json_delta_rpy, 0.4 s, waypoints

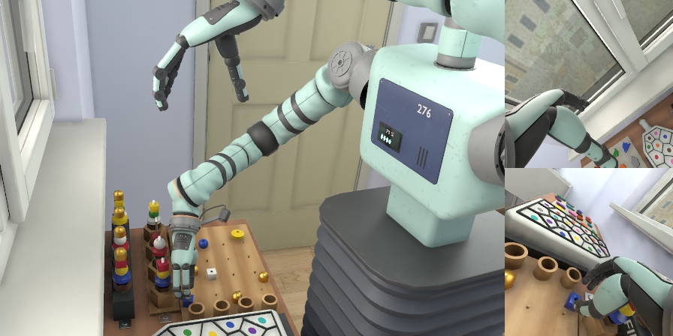R 441 -121 50, -5 19 -98, 53 84 14, 27, tips 13 21 104, 20 61 105, 5 60 105. L 482 83 530, 0 0 -100, -100 0 0, 81, tips 13 10 103, 18 -89 104, 3 -90 105. Base. Camera 637 590 705, -36 -82 -45, -93 37 8

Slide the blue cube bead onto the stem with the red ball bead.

{"right": {"position": {"x": -0.5, "y": -0.7, "z": -25.7}, "rotation": {"roll": 0.0, "pitch": 0.0, "yaw": -0.2}, "grip": 0.35, "thumb": {"thumb_x": -0.2, "thumb_y": -1.6, "thumb_z": 0.4}, "index": {"index_x": 0.0, "index_y": -1.0, "index_z": 0.0}, "middle": {"middle_x": 0.0, "middle_y": -0.1, "middle_z": 0.5}}, "left": {"position": {"x": -0.2, "y": 0.0, "z": 0.1}}, "base": {"forward": -0.1, "left": 0.0, "turn_left": 0.0}}
